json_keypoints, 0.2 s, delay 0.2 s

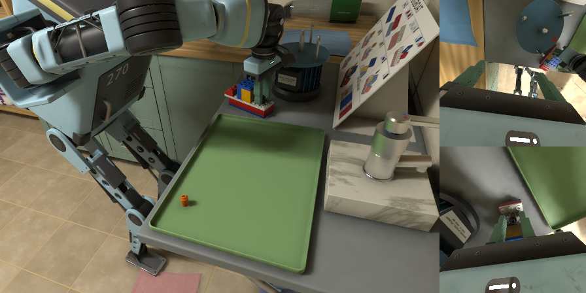R 510 58 51, 1 0 -100, -30 -95 0, 28. L 483 294 301, 0 0 -100, 0 -100 0, 110. Camera 717 -649 475, -34 69 -63, 91 40 -5
{"right": {"points": [508.5, 58.6, 171.1, 516.7, 81.5, 51.2, 502.3, 35.4, 51.1]}, "left": {"points": [482.5, 293.9, 420.7, 482.7, 228.9, 300.7, 482.6, 358.9, 300.7]}}

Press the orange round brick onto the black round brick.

{"right": {"points": [508.5, 53.5, 218.2, 516.9, 76.5, 98.2, 502.5, 30.4, 98.1]}, "left": {"points": [482.5, 293.8, 420.6, 482.6, 228.8, 300.6, 482.6, 358.8, 300.6]}}
